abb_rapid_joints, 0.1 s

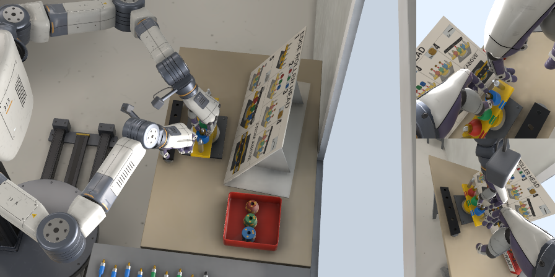R joints 91 33 -86 102 -105 61 -150, 565 -21 137, 0 0 -100, 73 68 0, 46, tips 15 16 124, 23 77 125, 6 77 125, -10 40 66, -21 39 60. L joints 74 31 -68 94 57 -73 33, 627 72 106, 0 0 -100, -90 43 0, 8, tips 15 -30 124, 16 -60 126, 7 -45 63, -10 -43 56, -22 -42 51. Torso joints 659. Base. Camera 798 -1005 1768, -8 53 -84, 99 13 -1
T_ROB_R: MoveAbsJ [91.5,33.0,-86.3,101.8,-105.3,61.3,-150.1], vmax, fine, tool0;
T_ROB_R: g_MoveTo 45.9;
T_ROB_R: Set_thumb [15.1,16.2,124.2];
T_ROB_R: Set_index [23.4,76.9,125.3];
T_ROB_R: Set_middle [6.2,77.3,125.0];
T_ROB_R: Set_ring [-9.8,40.2,65.9];
T_ROB_R: Set_little [-21.0,39.0,59.6];
T_ROB_L: MoveAbsJ [74.3,31.4,-67.9,94.1,57.4,-72.9,33.3], vmax, fine, tool0;
T_ROB_L: g_MoveTo 8.1;
T_ROB_L: Set_thumb [15.1,-29.6,124.2];
T_ROB_L: Set_index [15.5,-60.4,125.8];
T_ROB_L: Set_middle [6.8,-45.0,63.1];
T_ROB_L: Set_ring [-10.5,-42.7,55.7];
T_ROB_L: Set_little [-21.9,-41.9,50.8];
Set_torso [659.4];
Set_base [0.0,0.0,0.0];

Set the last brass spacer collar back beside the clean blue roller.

T_ROB_R: MoveAbsJ [91.5,32.9,-86.4,101.9,-105.6,61.3,-149.7], vmax, fine, tool0;
T_ROB_R: g_MoveTo 45.8;
T_ROB_R: Set_thumb [15.2,16.3,124.2];
T_ROB_R: Set_little [-20.7,39.0,59.7];
T_ROB_L: MoveAbsJ [75.3,31.2,-67.3,94.1,58.3,-74.1,33.1], vmax, fine, tool0;
T_ROB_L: g_MoveTo 16.0;
T_ROB_L: Set_thumb [15.1,-23.1,124.2];
T_ROB_L: Set_index [14.6,-67.9,125.8];
T_ROB_L: Set_middle [6.8,-44.1,64.6];
T_ROB_L: Set_ring [-10.6,-42.4,57.5];
T_ROB_L: Set_little [-21.7,-40.9,52.9];
